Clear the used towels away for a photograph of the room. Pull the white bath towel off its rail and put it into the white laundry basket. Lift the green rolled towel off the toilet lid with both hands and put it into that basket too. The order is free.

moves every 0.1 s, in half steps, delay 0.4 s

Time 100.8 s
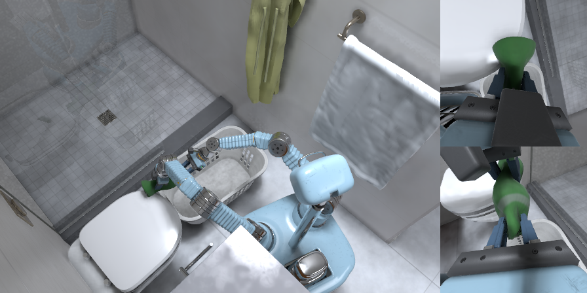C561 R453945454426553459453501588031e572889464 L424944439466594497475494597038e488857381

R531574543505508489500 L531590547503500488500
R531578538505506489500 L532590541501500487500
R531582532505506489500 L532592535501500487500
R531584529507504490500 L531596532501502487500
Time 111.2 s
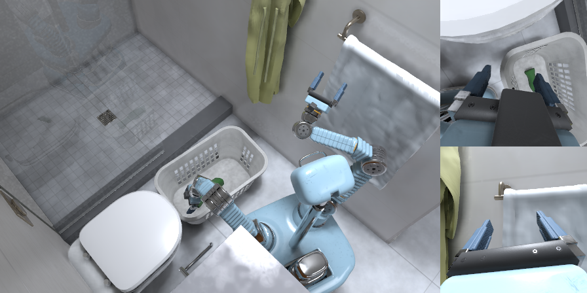C561 R614793484552447567573487433094e657846422 L461969422466594494482500598094e500851381

hold
hold
hold
hold
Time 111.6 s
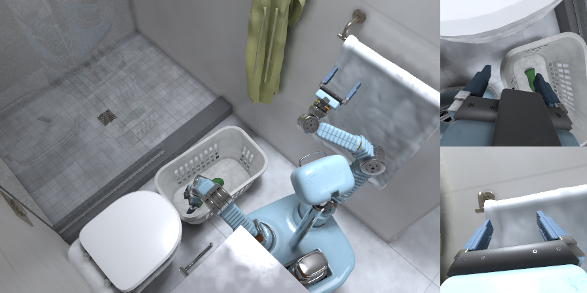C561 R623785480563453562570499428094e655846422 L461969422466594494482500598094e500851381

R503498499502500501500 L499496497
R503498497
L499498497
hold
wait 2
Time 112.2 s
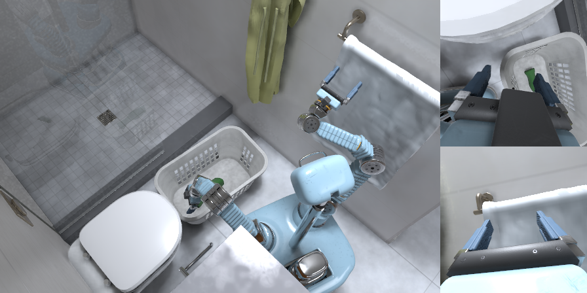C561 R624784479564453561569500428094e655846422 L461969422466594494482500598094e500851381

R508494502
R518488504
R532480508
R543474511
R555470514
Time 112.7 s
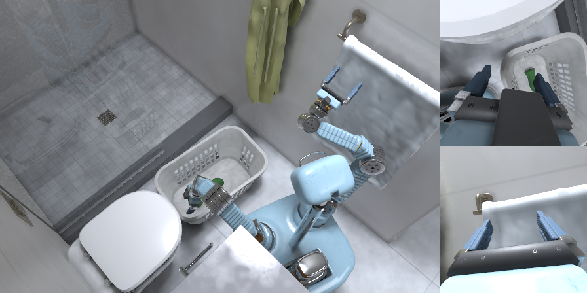C561 R624784479564453561569500428094e655846422 L461969422466594494482500598094e500851381

R559466516
R553468518e521506498
R543472516
R532478517
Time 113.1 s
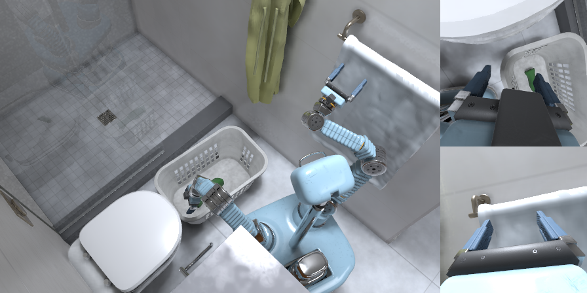C561 R629781481564453561569500428094e657846421 L461970422466594494482500598094e500851381

R525482514
R518486513
R516488509
R512490508
